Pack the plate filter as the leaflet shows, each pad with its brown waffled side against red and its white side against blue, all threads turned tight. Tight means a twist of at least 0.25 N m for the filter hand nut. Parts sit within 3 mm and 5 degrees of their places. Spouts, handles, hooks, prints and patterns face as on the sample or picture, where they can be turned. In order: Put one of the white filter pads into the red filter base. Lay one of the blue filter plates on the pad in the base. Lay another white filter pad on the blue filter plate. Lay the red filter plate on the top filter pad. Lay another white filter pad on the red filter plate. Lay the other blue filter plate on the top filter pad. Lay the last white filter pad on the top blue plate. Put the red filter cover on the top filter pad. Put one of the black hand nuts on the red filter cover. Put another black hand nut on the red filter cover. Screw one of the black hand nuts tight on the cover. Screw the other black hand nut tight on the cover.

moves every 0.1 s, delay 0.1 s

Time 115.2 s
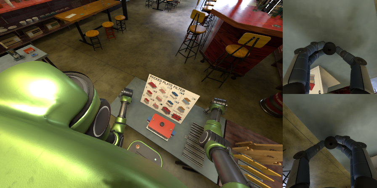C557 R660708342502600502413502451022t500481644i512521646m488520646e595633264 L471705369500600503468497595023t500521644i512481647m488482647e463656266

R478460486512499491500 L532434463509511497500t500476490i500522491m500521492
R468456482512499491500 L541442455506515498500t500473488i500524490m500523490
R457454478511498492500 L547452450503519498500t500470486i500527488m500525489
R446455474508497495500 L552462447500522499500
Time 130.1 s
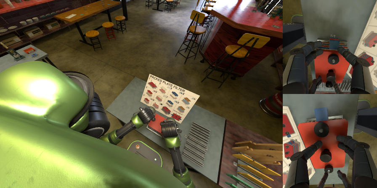C557 R552689296500600500449500414039t500471645i512526646m488528646e564655201 L519689316500600500551500586039t500529645i512472647m488475646e439651256

Ri500502500
Ri500501500
R500499497 L500500497
R504499490 L505500489
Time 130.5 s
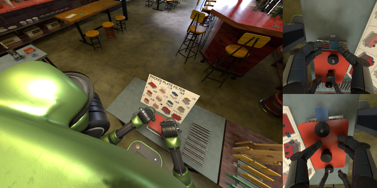C557 R552689296500600500449500414040t500471645i512528646m488528646e564655200 L519689316500600500551500586040t500529645i512472647m488473647e439651255

R509500483 L510500483
R514500486 L514500487
R516500494 L516499495
R518500498 L518499499
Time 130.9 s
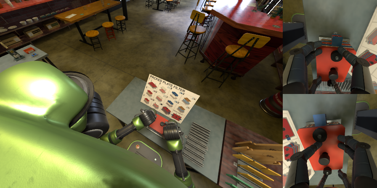C557 R555689293500600500449500414040t500471645i512528646m488528646e564654196 L522689312499600500551500586040t500530645i512472647m488473647e438651258

R520501495t500502500 L519499495t500498500
R518500489t500503500 L518499489t500497500
R514500484t500504500 L513499484t500496500
R506500481t500506499 L506499481t500495500
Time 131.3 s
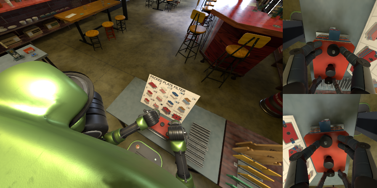C557 R560689292500600500450500414044t500467646i512528646m488528646e563653193 L528689311500600500551500586043t500533646i512472647m488473647e442653261

R502500480t500507499 L502500481t500493499
R508500485t500508499 L507500486t500492499
R516500493t500510498 L516500494t500491498
R521499515t500508499 L521499515t500492499
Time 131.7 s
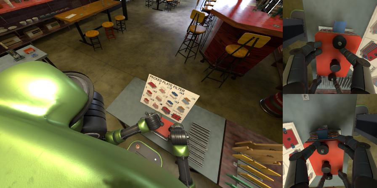C557 R563689287500600500449500414042t500469646i512528646m488528646e562652187 L530689306500600500551500586042t500531646i512472647m488473647e441653263

R519500534t500499500 L519500534t500500499
R507500533 L506500533t500503501
R492500519 L491500520
R478499511t500498500 L478500512
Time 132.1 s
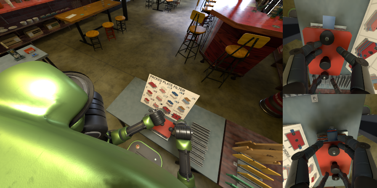C557 R569689295500600499449499414041t500473645i512528646m488533647e559654197 L536689314500600499551501586041t500527645i512467647m488473647e450655265

R469499514m500493499 L470500513t500501500i500508499
R473499517m500491499 L473500517i500511499
R481500517m500491499 L481500517i500511499
R491499518m500497500 L491500517i500503500
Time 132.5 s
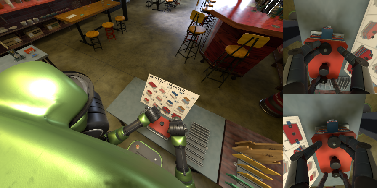C557 R561689299500600500450500414043t500471645i512532647m488529646e561655202 L529689318500600500551500586043t500529646i512470647m488466648e447654263

R495500514i500492499m500501500 L496500514i500499500m500509499
R487500497i500489498 L487499497m500511498
R477500478i500487498 L477499478m500513498
R482500467i500489498 L481499467m500512497
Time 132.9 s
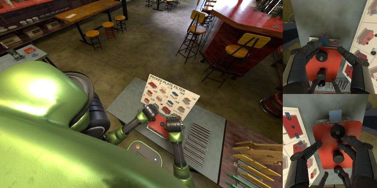C557 R558689302500600500449500414042t500471645i512533647m488527646e561655205 L525689321500600500551500586042t500529646i512473647m488467648e447654259

R495499467i500499500 L495499467m500501500
R508499480i500503501 L508499480m500497501
R515500494 L515500494
R519501499t500501500 L519500500
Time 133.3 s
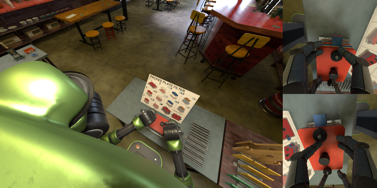C557 R555689293500600501449501414040t500470645i512525646m488528646e565654196 L522689312500600501551500586040t500530646i512472647m488475646e439651258

R522501496 L521500496
R521501488i500501500 L520499489m500499500
R515500483 L515499484t500497499
R507499481t500504500 L507499481t500495499
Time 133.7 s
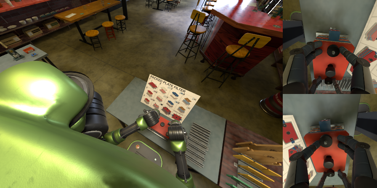C557 R561689291500600500450500414043t500467646i512527647m488528646e563653192 L528689311500600500551500586043t500533646i512472647m488473647e443653260

R501499481t500506499 L501499481t500494499
R507500486 L506500486t500493499
R516500495t500508499 L515500495
R521499517t500507499 L521500516t500494499
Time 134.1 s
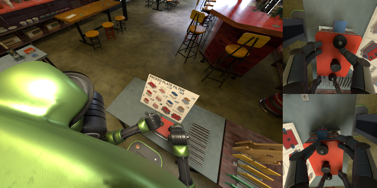C557 R563689287500600500449500414043t500469646i512528647m488528646e562652188 L530689306500600500551500586042t500531646i512472647m488472647e441653264

R520500534t500501500 L520500535t500499500
R507500532t500498500 L507500532t500502500
R492500519t500497500 L492500519t500503501
R478499511 L478499511
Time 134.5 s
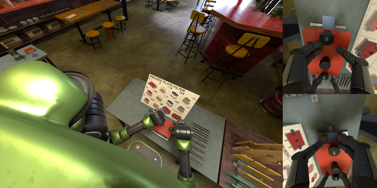C557 R569689295500600500449500414039t500473645i512528647m488530647e559654196 L536689314500600500551501586039t500526645i512469647m488472647e451655266

R470498513m500493499 L471499512i500509499
R475498509m500490499 L475499509t500501500i500511498
R485500501500500500500m500490499 L485500501500499499500i500511498
R496500493501497501500m500497500 L495500493500490499500i500503499
